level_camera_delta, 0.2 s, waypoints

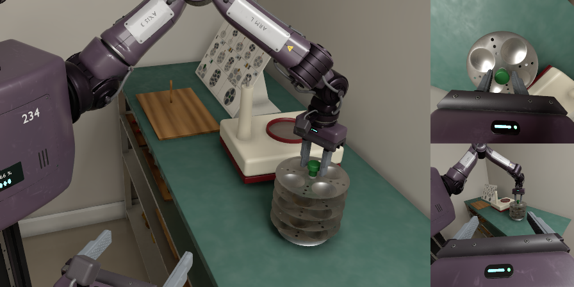R -77 470 485, 34 9 94, 94 -2 -34, 110. L 258 644 965, 0 100 0, -71 0 70, 42. Base. Camera 837, 2 52 85, 100 -4 0

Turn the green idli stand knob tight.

R500500500500500500500 L501500500500451500500 B500500500
